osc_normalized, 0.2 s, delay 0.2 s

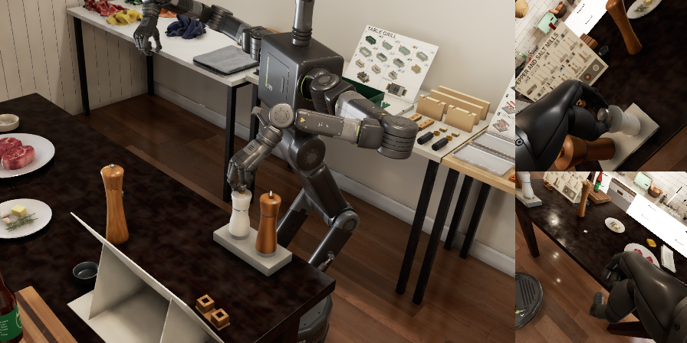R 372 -400 302, -16 20 -97, 76 64 0, 15, tips 17 26 107, 18 68 107, 6 44 74, -10 40 66, -21 39 60. L 356 376 203, 0 0 -100, -99 -11 0, 17, tips 15 -32 124, 24 -65 125, 6 -63 125, -9 -40 60, -21 -39 54. Base. Camera 941 1566 1056, -40 -76 -52, -90 43 7

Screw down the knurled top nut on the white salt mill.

[0.000, 0.000, 0.000, 0.000, 0.000, 0.000, 0.68, 0.000, 0.000, 0.000, 0.000, 0.000, 0.000, 0.000, 0.000, 0.000, 0.000, 0.000, 0.000, 0.000, 0.000, 0.000, 0.000, 0.000, 0.000, -0.002, -0.005, -0.512, 0.96, 0.000, 0.000, 0.000, 0.000, 0.000, 0.000, 0.000, 0.000, 0.000, 0.000, 0.000, 0.000, 0.000, 0.000, 0.000, 0.000, 0.000, 0.000]
